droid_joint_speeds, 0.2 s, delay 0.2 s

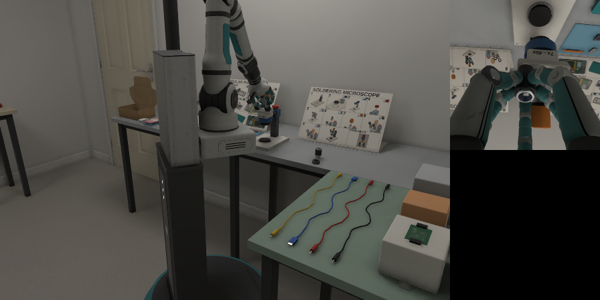R joints -51 -3 139 -59 12 31, 398 342 995, 52 35 -78, 13 87 47, 26, tips 0 -19 146, 19 -6 146, 13 18 147, -13 19 146, -20 -6 147. Torso joints 637. Base. Camera -276 -1143 1336, 28 90 -34, 95 -30 -2

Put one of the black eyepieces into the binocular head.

[0.00, 0.00, 0.00, 0.00, 0.00, 0.00, 0.79, 0.000, -0.020, -0.003, 0.018, -0.006, -0.003, 0.014, 0.014, -0.003, -0.008, 0.022, -0.003, -0.023, -0.006, -0.002, 0.000, 0.000, 0.000, 0.00]
